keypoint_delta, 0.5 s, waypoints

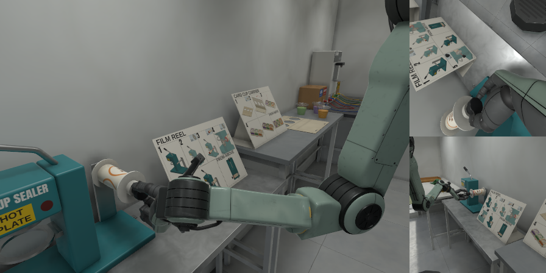R -165 339 549, -77 1 64, 26 92 30, 20, tips 17 28 148, 21 82 149, 8 52 80, -13 49 71. Base. Camera 1297, 0 32 95, 100 1 0

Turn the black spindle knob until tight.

R501499501513519515484483480t508524494i502481494m500502496r500503496 B500500500
